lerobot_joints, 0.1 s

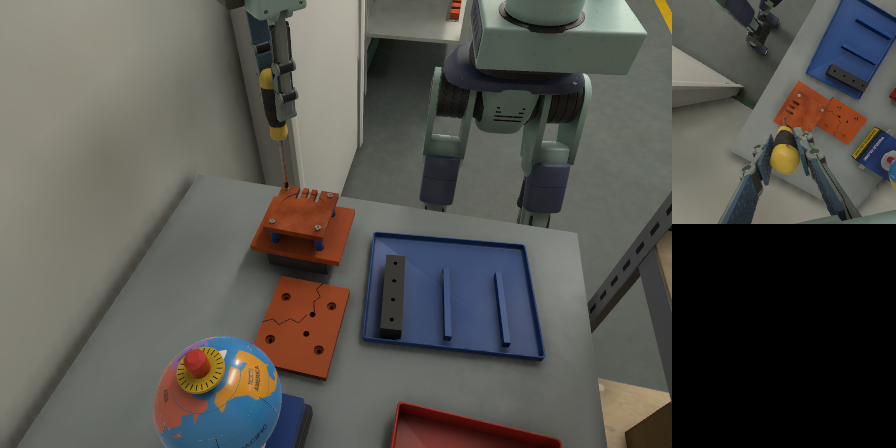R joints 87 49 67 84 -45 76 -148, 402 -404 262, 1 -1 -100, 75 66 0, 32. Torso joints 397. Base. Camera 902 -241 589, -65 -12 -75, -15 99 -3
{"j1.pos": 86.9, "j2.pos": 48.5, "j3.pos": 66.5, "j4.pos": 84.4, "j5.pos": -45.4, "j6.pos": 75.9, "j7.pos": -148.1, "grip.pos": 23, "t1.pos": 397.0, "forward.pos": 0.0, "left.pos": 0.0, "turn_left.pos": 0.0}

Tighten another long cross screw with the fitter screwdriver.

{"j1.pos": 85.0, "j2.pos": 46.3, "j3.pos": 62.2, "j4.pos": 84.4, "j5.pos": -41.8, "j6.pos": 73.9, "j7.pos": -124.1, "grip.pos": 17, "t1.pos": 396.9, "forward.pos": -0.1, "left.pos": 0.0, "turn_left.pos": 0.0}
